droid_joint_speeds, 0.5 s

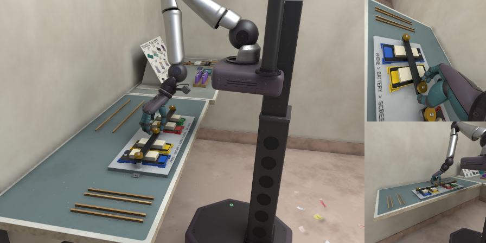R joints -5 59 30 129 5 -36 -44, 336 253 66, 0 0 -100, 61 80 0, 40, tips 15 19 125, 23 74 126, 6 75 125, -10 40 66, -21 39 59. Torso joints 795. Base. Camera -135 1280 573, 30 -87 -39, -94 -33 1

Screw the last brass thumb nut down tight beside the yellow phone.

[0.00, 0.00, 0.00, 0.00, 0.00, 0.00, 0.00, 0.69, -0.001, 0.012, 0.000, 0.000, -0.012, 0.000, 0.000, -0.010, 0.000, 0.000, 0.000, 0.000, 0.000, 0.000, 0.000, 0.000, 0.000, 0.000, 0.000]
